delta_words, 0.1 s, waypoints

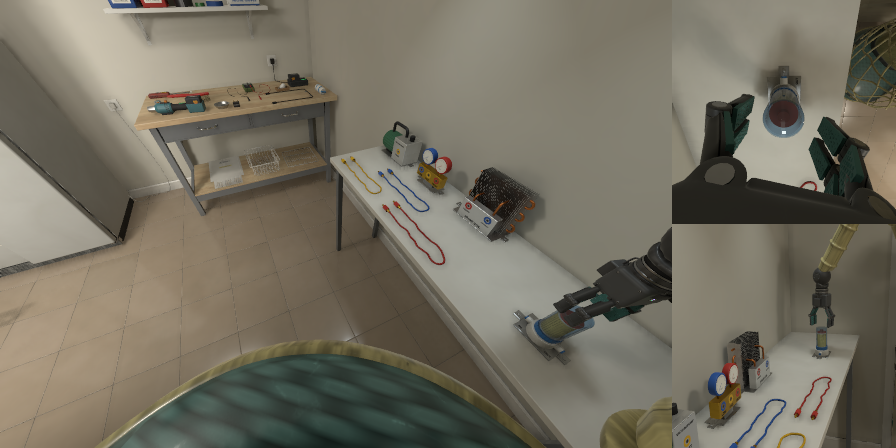R 557 493 206, 1 100 1, -99 1 -11, 82. Camera 1506, 0 72 69, 100 0 0

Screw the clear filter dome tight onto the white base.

R up 55 tipaway 0
